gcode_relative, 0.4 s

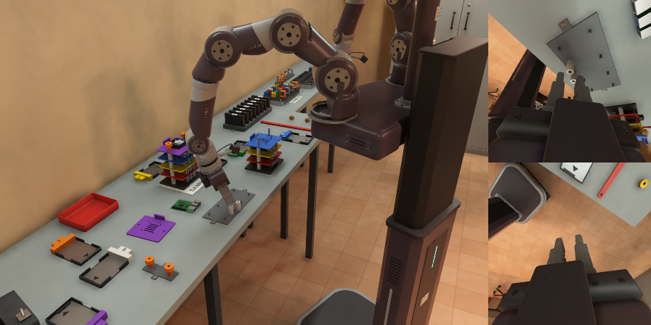R 391 -292 1068, 0 0 -100, 87 -50 0, 21. L 293 375 916, -13 -32 -94, 93 -38 0, 21. Base. Camera -555 1022 1604, 67 -57 -47, -66 -75 -4

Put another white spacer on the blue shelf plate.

T1 G91 G1 X0.2 Y-0.5 Z-0.2
T2 G91 G1 X-0.4 Y0.0 Z-0.7 A-0.1 B0.1 C0.3 S20.8
